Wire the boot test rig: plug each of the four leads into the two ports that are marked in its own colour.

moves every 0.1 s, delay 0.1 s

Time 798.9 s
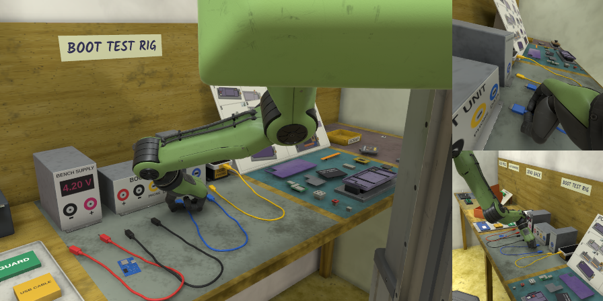C519 R476611455480593531586502550000t518538604i519557605m506544570r490540562e530541411

R501501500
R501504500m500500502
R501504500t500505500i501495500
R501503500i500495500
hold
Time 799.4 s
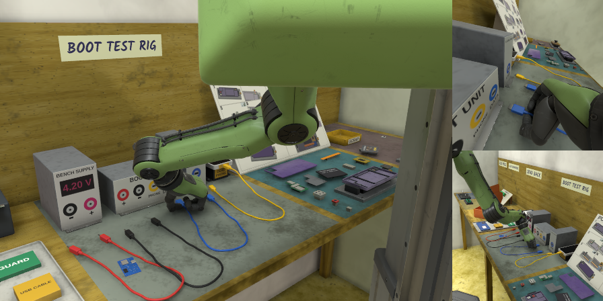C519 R476611455480593531586502550003t518533606i518560607m506543574r490540566e530541411

Ri500496500
Ri500496501
Rt499501500
Rt499498500i500500501
Rt499502499i500497499m500500499r500500499
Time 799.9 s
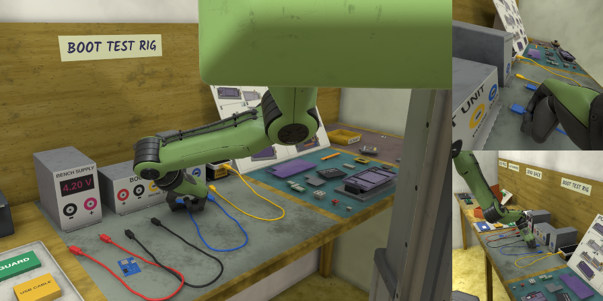C519 R477611455480593531586502550000t518537606i519554607m506543574r490540566e530541411

Rt500503498i501496498m500500497r500500497
hold
Rm500500497r500500497
Rm500500497r500501497
hold
Rt499504498i500496498m500500497r500501498
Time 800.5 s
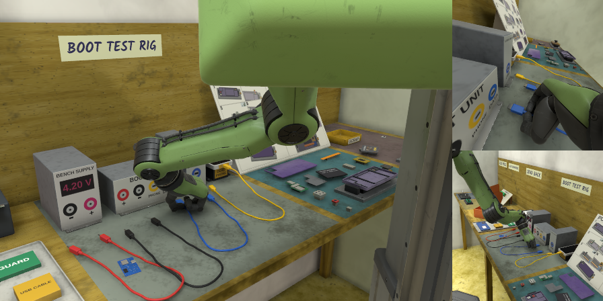C519 R477611455480593531586502550000t519537606i519553607m507543570r490540562e530541411

Rt500505498m500500497r500501498
hold
R500501500i501495498m500500497r500501497
R500494500
R500484499502500499500
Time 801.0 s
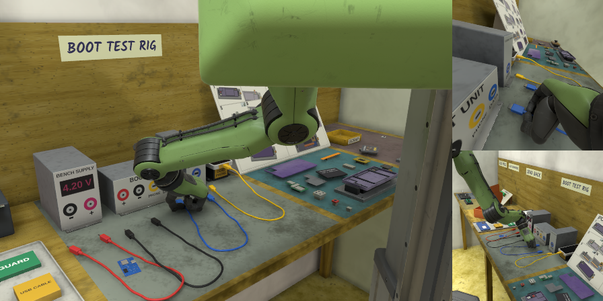C519 R477611455480593531586502550000t519538606i519553607m507543565r490542558e530541411

R500472500504497499500m500501498r500501498
R500463502505491499500t499503499i500497499r500501499
R500467504504487498500i500498499m500501500r500500501
R499481505502488497500m500500502r500499502
R497498506500492498500m500500503r500499502
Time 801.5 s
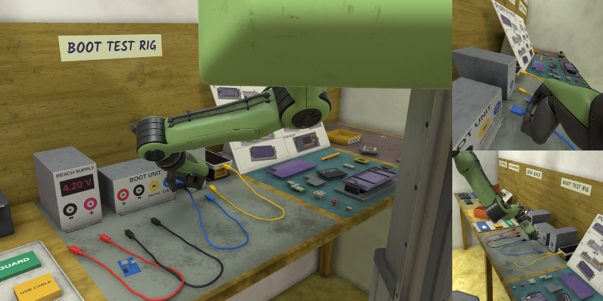C519 R476596456478592534578495562000t518538606i519553608m507544564r490543557e537534418

R495511506498497500500r500499502
R495513505
R497508502m500500501
hold
R501500499500500500500
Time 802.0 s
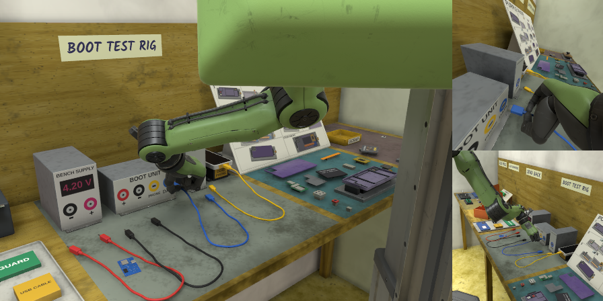C519 R474600458478592531576497565000t518538606i519553608m507544566r490542559e535535417

hold
R500500500500501500500
R498501501500503501500
R498501501500504501500
R498501501500502501500
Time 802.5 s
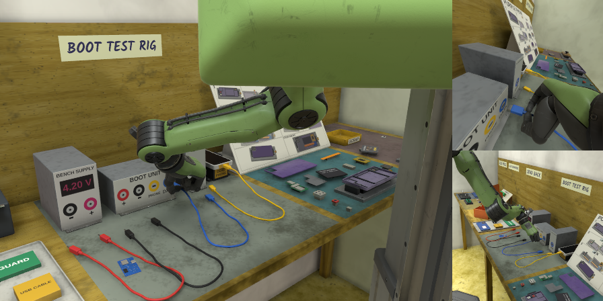C519 R474600458478592532578497563000t518538606i519553608m507544566r490542559e535535417

R498500502
hold
hold
hold
R500499502501500501500
R499499503501499501500
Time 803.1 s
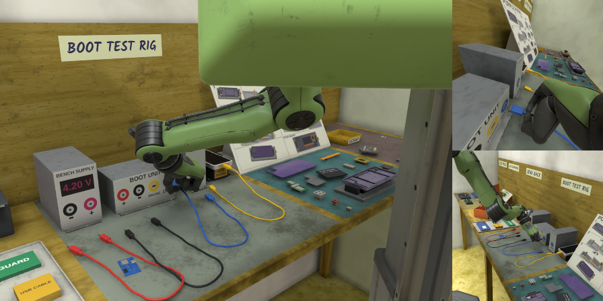C519 R474601459477592532579498562000t518538606i519553608m507544566r490542559e534536417

R498499503
R498500502
R498500501
hold
hold
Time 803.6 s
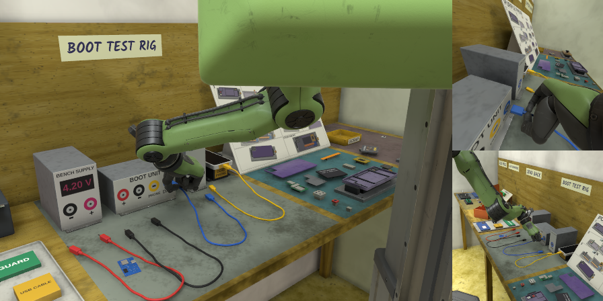C519 R473600460476592533578498563000t518538606i519553608m507544566r490542559e533535417

hold
R499500501
R498500502
R498500502
R497500502
R495499504i501497499
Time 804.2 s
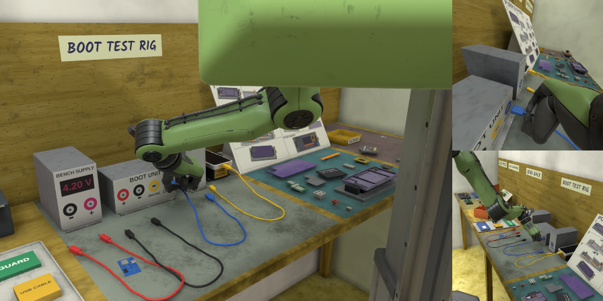C519 R472600461476592533578498562000t517538606i519553608m507544566r490542559e533535417

R493499506t501504498i501496498m500500499r500500499
R494499505i501495498m500500498r500501498
R495499503500500501500t502505498i501494497
Rt502506497m500501498r500501498
Ri501493496m500501498
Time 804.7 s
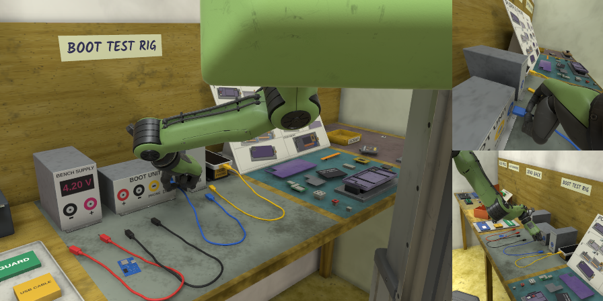C519 R471600461476591533578498562000t517538606i519554608m507544565r490542557e531536417

Rt502507497
R493501505t502507496i502492495
R492502507
R491501507
R488500508
R486499509500499501500
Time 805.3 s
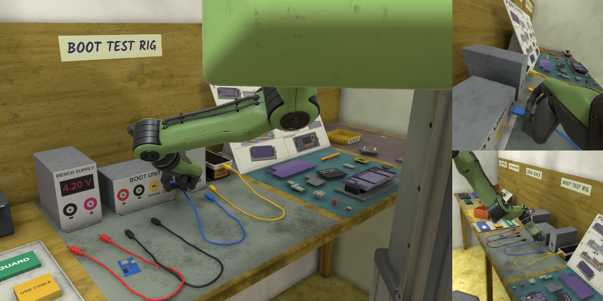C519 R472600462477592533579498562000t517538606i521554608m507545563r490543556e530536417

R486499509
R486500508
R486502509499499501500
R486501510
R487500511500498501500
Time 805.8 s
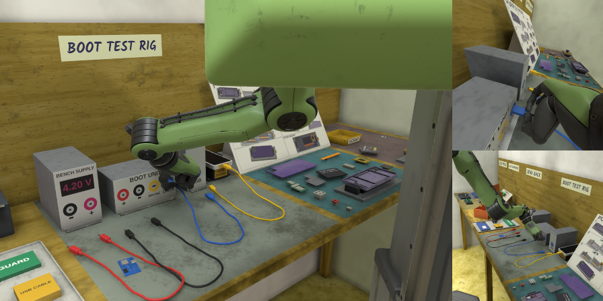C519 R470600462477592533579499561000t518538605i521555607m507545563r490543556e529536417

hold
hold
R488500510t501509496i500490495
R490501508t501510495i500489494
R492501506t501511495
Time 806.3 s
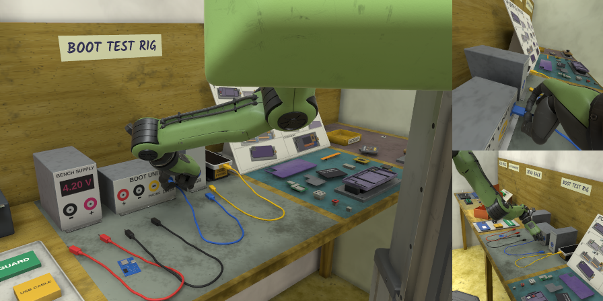C519 R470600462476591533579499562000t518538605i521554607m507545563r490543556e530536417

R493501505
Rt501508497i500491496m500499502r500499502
R493501505t500501499i499498498m500499506r500498506
R494502503t499496501i497505500m499499510r500498507
R496502502t499495501i497507500m499499509r500498507
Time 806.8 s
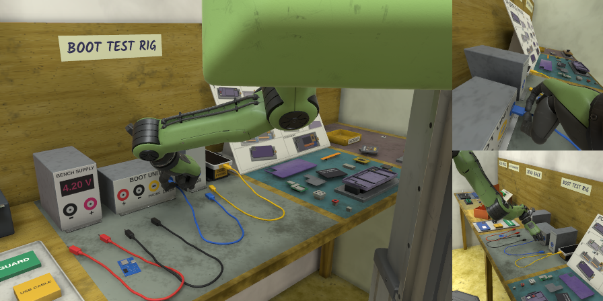C519 R470600462475591533578499562000t518538605i521555607m507544567r490541560e530536417

Rt499494501i497507501r500499505
Rt500495501i497506502m500500502r500500503
Rt500498501i498504502
R500500501t500501500
Ri500499500
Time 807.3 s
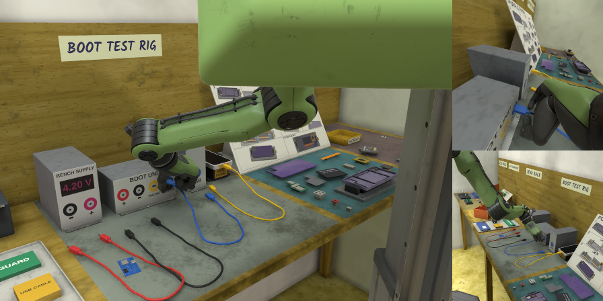C519 R470601463475591532578499563006t517532607i518563608m506543574r490540566e530536417

hold
Ri500498499
R501500499
hold
Ri500499500
hold
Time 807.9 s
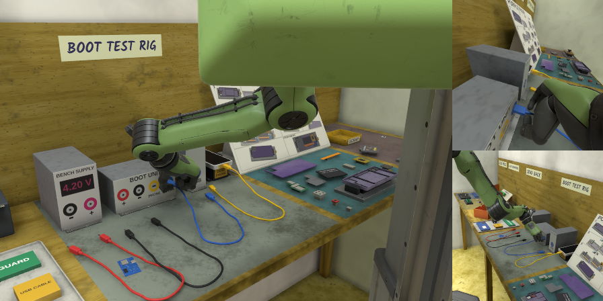C519 R470601463475591532578499563003t517534606i518561608m506543574r490540566e531536417

hold
R502491497501500499500t501497500i500502500
R503483495503500499500
R504481495503500499500t500497500
R504484495503500499500
R502490497
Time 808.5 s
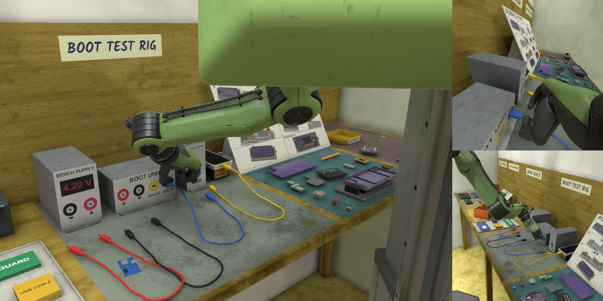C519 R472594461476590536578496563007t517531606i518563608m506543574r490540566e533533419

hold
hold
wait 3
R499500500
hold
hold
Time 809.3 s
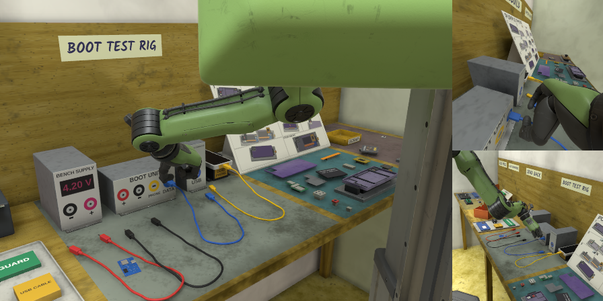C519 R471593461476590536578495563008t517530606i518563608m506543574r490540566e533533420

hold
R500500499 B495500496
B483500484
B470501470
R505499500 B463501463
B467501468
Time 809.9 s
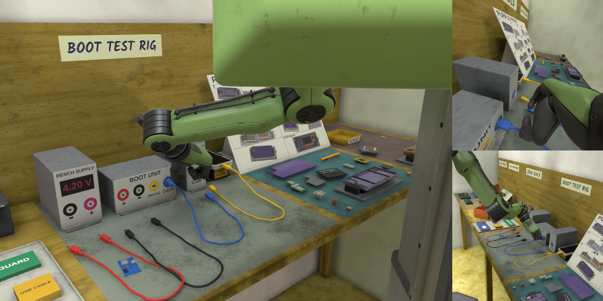C519 R482593462479590537580495559008t517530606i518563608m506543574r490540566e543533419

B481500482
R494500499
hold
hold
hold
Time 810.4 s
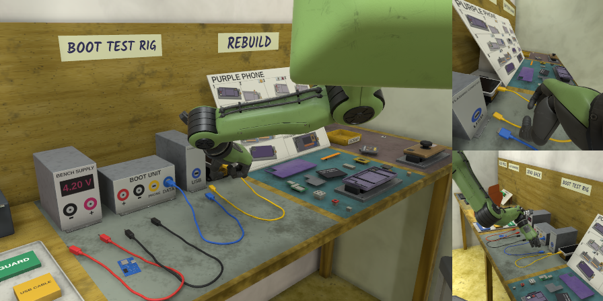C519 R500593464480590538584495555008t517530606i518563608m506543574r490540566e558533417

hold
hold
hold
R495503508500503499500
R494504517499506498500
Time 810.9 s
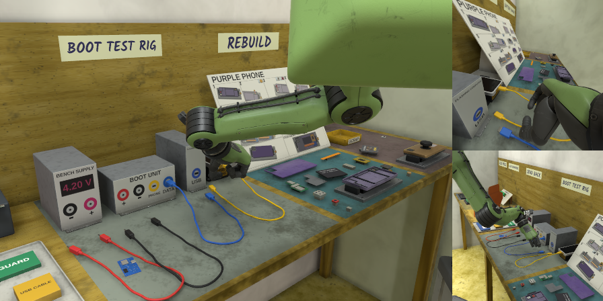C519 R501593464480590538584495555008t517530606i518563608m506543574r490540566e558533417

R493505519499507498500
R493504516499506498500
R496502509
R499500503
R501499500500500500500
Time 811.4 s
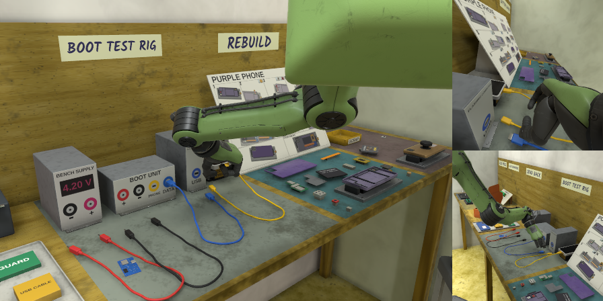C519 R498595471486592538588494546008t517530606i518563608m506543574r490540566e549535417

hold
R499501501
R496505507501501504500
R494510514502503507500
R494515518501504507500
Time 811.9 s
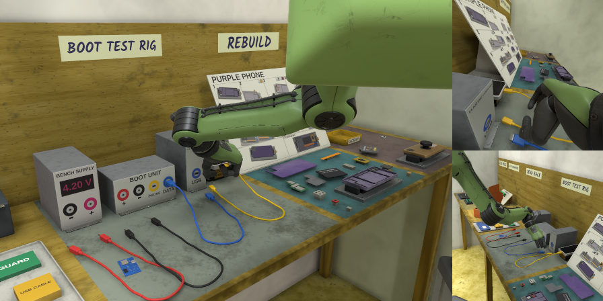C519 R497597473484591539589496545008t517530606i518563608m506543574r490540566e547536417

R494519519499504505500
R494523516495502501500
R495525510493500498500
R499521500493499497500
R503515492496500498500
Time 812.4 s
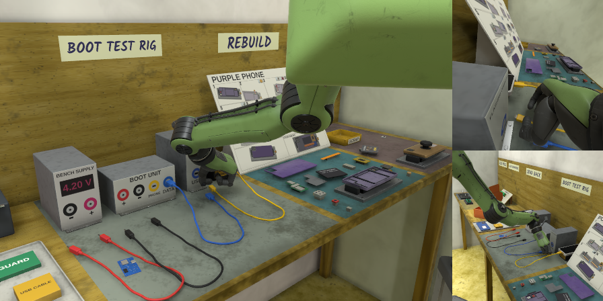C519 R494607481482592535591502542008t517530606i518563608m506543574r490540566e538537416

R505509491498500499500
R505506492
R502503494
Ri499502501
hold
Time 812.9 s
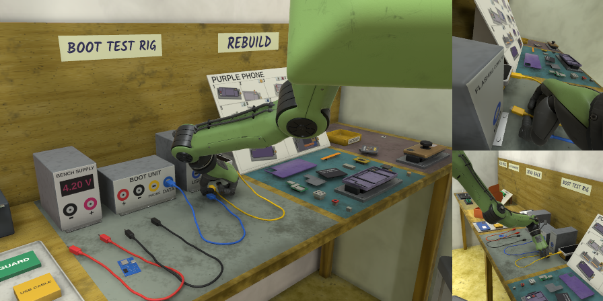C519 R495611477484594531591502542007t518531606i518563607m506543574r490540566e537539414

Rt500499501
Rt500504501i500496501
hold
hold
R501503500t499503500i500495501
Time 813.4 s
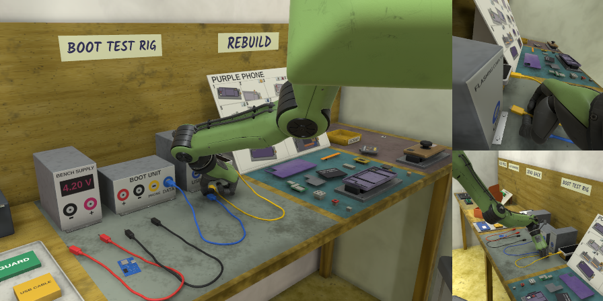C519 R495611477484594531591502542003t518534607i518560608m506543574r490540566e537539414

hold
Rt499499500i500495500
Rt499497500i500495500
Ri501495500
hold
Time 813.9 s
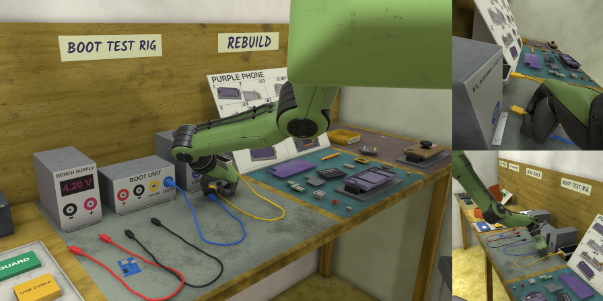C519 R496611477484594531591501542000t518534606i519554607m506543574r490540566e537539414

Rt500501500i500501500
Rt500504499i500499499m500500498r500500498
Rt500506498i500497498m500500497r500500497
Rm500500497
Rt500502500i500498500m500500497r500500497
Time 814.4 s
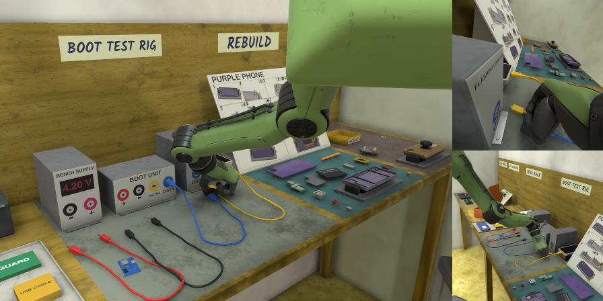C519 R495611477484594531591502542000t518536605i519552606m506543571r490540564e537539414

Rt500503500m500500497r500500497
Rt500504499i501497499m500500497
Rt500503500i500498500m500500497r500501497
hold
R501501500t500503499i500497499m500501498
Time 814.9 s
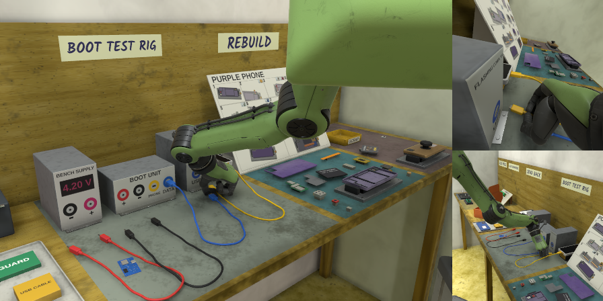C519 R495611477484594531591502542000t518537605i519552607m506544567r490541560e537539414

hold
hold
R502496498501500499500
R504487494502500498500
R505475494504500497500m500500501
R505464494505501496500t500503499
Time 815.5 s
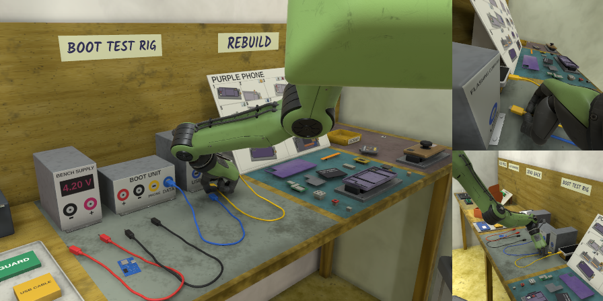C519 R497606476486593534591498542000t518537606i519552607m506545566r490541559e541538415

R500463490505499498500
R490469481503494502500m500500499r500501499
R486479472501491504500
R489488466499491505500
R495497467498493504500
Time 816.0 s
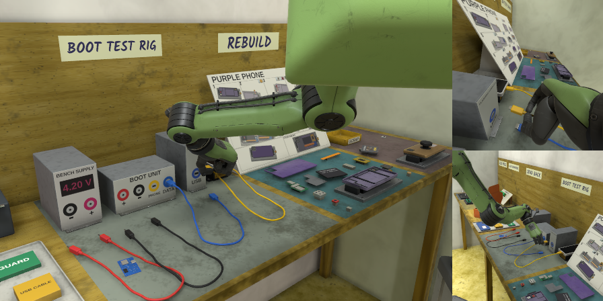C519 R493592467481591537587498549000t518537606i519552607m506544566r490542558e548536417

R501502473497496502500r500500501
R503504483497498500500m500500501
hold
Rt500502499i500498499
hold
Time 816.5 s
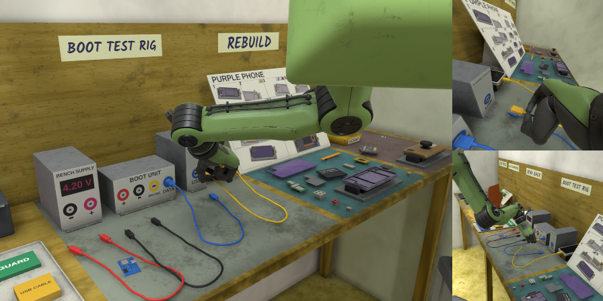C519 R494593457477592533584501554000t518537606i519552607m506544566r490542559e554537414

hold
R500500499 B502500505
B508500519
R499500500 B514500538
R497500500 B518501550
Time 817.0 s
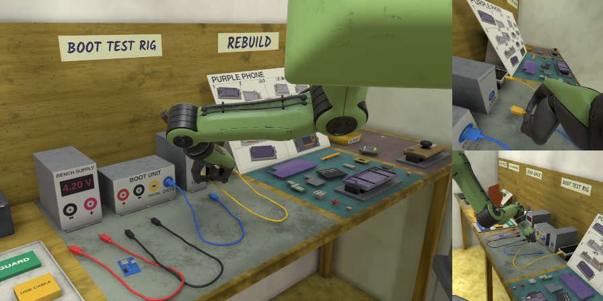C519 R489593455476592532583502556000t518537606i519552607m506544567r490542559e551537414

R496500500 B517501547
B511500531
hold
R505499500
hold
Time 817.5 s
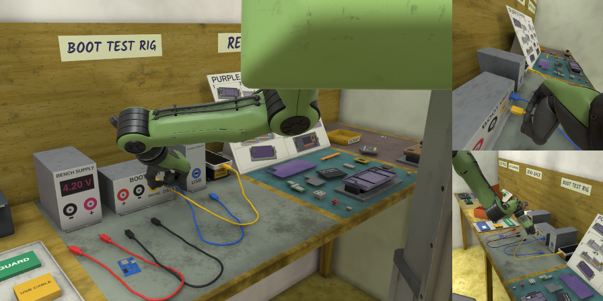C519 R466593449473592529576501565000t518537606i519552607m506544567r490542559e532537414

hold
hold
hold
hold
hold
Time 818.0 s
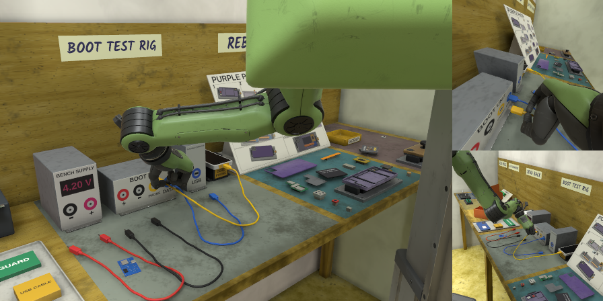C519 R468593449473592529576502565000t518537606i519552607m506544567r490542559e533537414

R499507503
R497515506499500501500
R497518507498500501500
R498515506
R499509503499500501500
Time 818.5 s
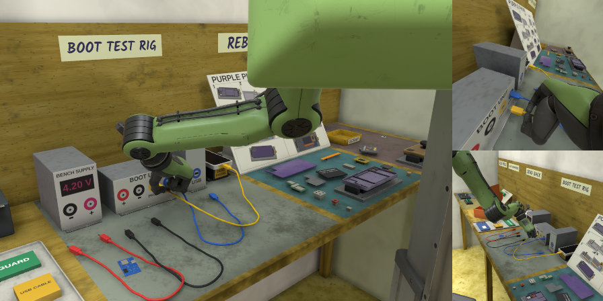C519 R467599451473592527576504565000t518537606i519552607m506544567r490542559e532538413

hold
hold
hold
R499500501500502500500
R497500502500504501500
R496500502
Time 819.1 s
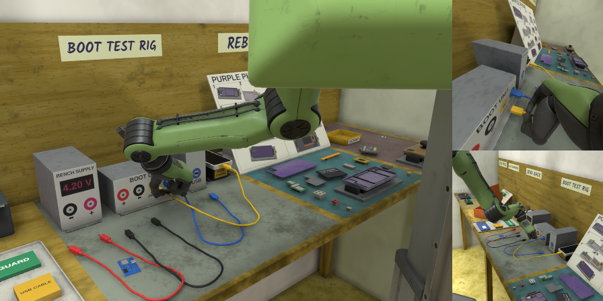C519 R466600452472592527577504564000t518537606i519552607m506544567r490542559e531539413

R496500503
R498500503
R499499502
R499499501
hold
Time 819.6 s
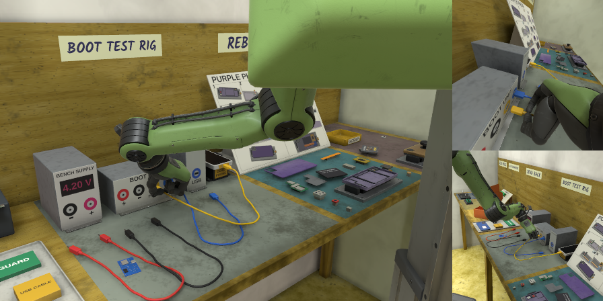C519 R465600453472592528578505562000t518537606i519552607m506544567r490542559e529539413

R500500500
hold
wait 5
R501499501
hold
R500500502500500500500
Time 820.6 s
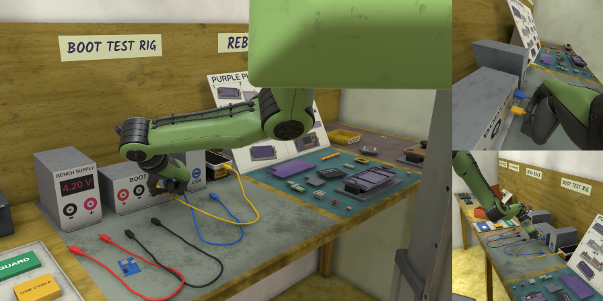C519 R465600454472592528578505562000t518537606i519552607m506544567r490542559e529539413

R498500502
R498500502
R497499502
R495499504t500503499i500497499
R493498506t501504499m500500499r500500499
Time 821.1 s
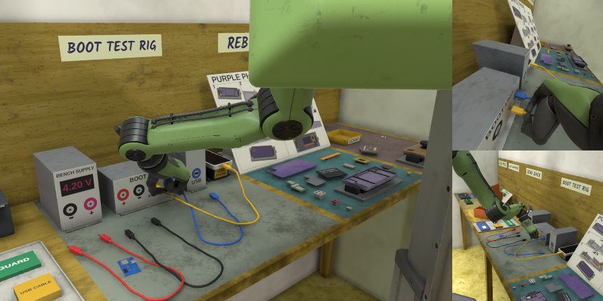C519 R464600454472592528578505562000t517537606i519552607m506544567r490542559e528539413

R494499505i501496498
Rt501505498i501495497m500500498
Ri501494497r500500499
Rt501506497i501493496m500500498r500501498
hold
R495501504t501507496
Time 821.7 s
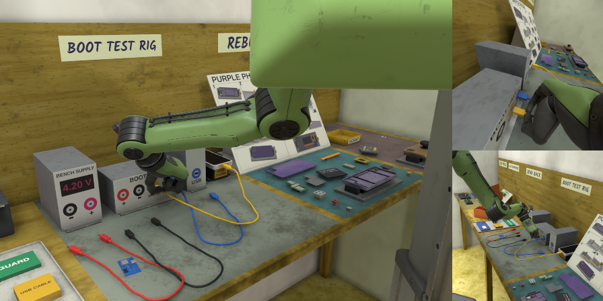C519 R463600455472592528578505562000t517537606i519553608m506544564r490542557e527539413

R493502505i502492495
R492502506500500501500m500501499
R491501507
R489499507t501507496r500500499
R487499507
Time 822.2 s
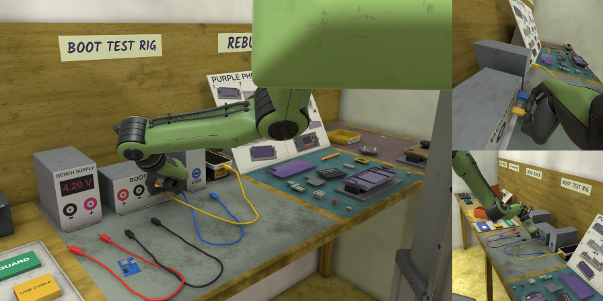C519 R463601456472592528579505561000t518537605i522553608m506545563r490543556e526539413

R486500507500499501500
R485501507
R486500509
R487498510
R487498511
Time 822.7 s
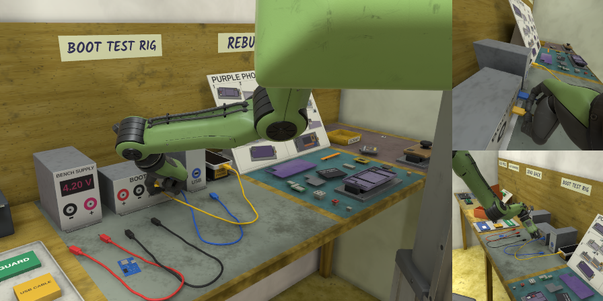C519 R463601456473592528579505561000t518537605i522554607m506545563r490543555e525539412

hold
hold
R485501510
R484502510499498501500
R483502509
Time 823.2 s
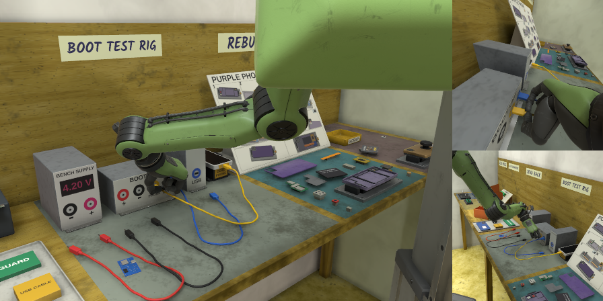C519 R463600456473592528579505561000t518537605i522554607m506545563r490543555e525539413

R482502510499498502500
R483502511
R484500513500498501500
hold
hold
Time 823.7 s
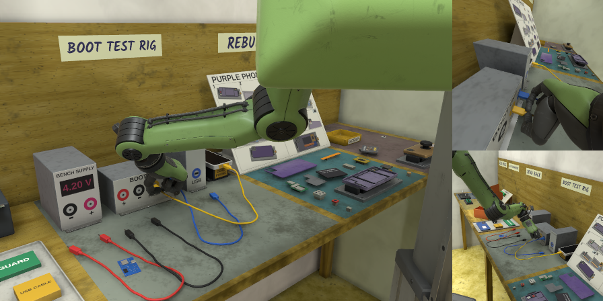C519 R463601456472592528579506561000t518537605i522554607m506545563r490543555e525540412

hold
R486501511t501509497i499490496
R488501508t501511496i499489495
R491502506
R493503504
